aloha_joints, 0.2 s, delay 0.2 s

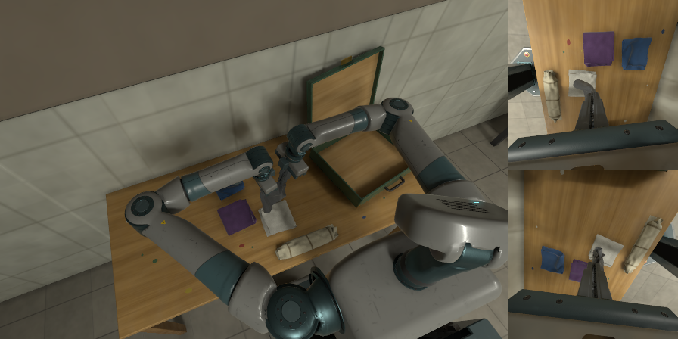R joints 84 18 -86 111 82 -85 -8, 523 45 252, 5 17 -98, -98 -18 -8, 4. L joints 88 39 -90 126 82 -84 8, 507 128 252, 11 -10 -99, 98 19 8, 4. Torso joints 810. Base. Camera 50 304 1168, 52 -16 -84, -35 -93 -4
[1.527, 0.689, -1.564, 2.201, 1.427, -1.466, 0.131, 0.03, 1.470, 0.306, -1.497, 1.932, 1.429, -1.475, -0.138, 0.03, 0.810, 0.000, 0.000, 0.000]

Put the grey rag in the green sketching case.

[1.527, 0.689, -1.564, 2.201, 1.427, -1.466, 0.132, 0.03, 1.470, 0.307, -1.497, 1.932, 1.429, -1.475, -0.138, 0.04, 0.810, 0.003, -0.127, -0.003]
